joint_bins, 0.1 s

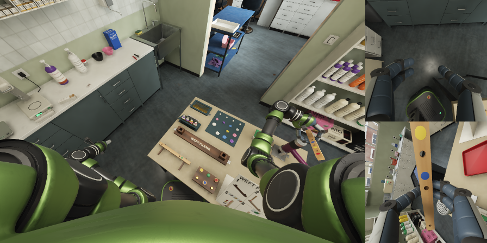R joints 34 25 75 85 89 55, 377 -684 344, -68 -53 -51, 4 67 -74, 15, tips 0 -16 143, 12 17 146, -12 17 146. L joints 63 -13 120 46 -89 72, 340 519 202, 33 38 -87, 76 -65 0, 48, tips 0 33 145, 12 -32 147, -12 -32 147. Torso joints 825. Base. Camera 101 1 955, 51 2 -86, 4 -100 0

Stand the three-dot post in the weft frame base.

118 124 129 120 127 122 2 128 128 128 128 128 128 128 128 128 128 128 128 128 128 128 97 128 128 128 128 128 128 128 128 128 128 128 128 128
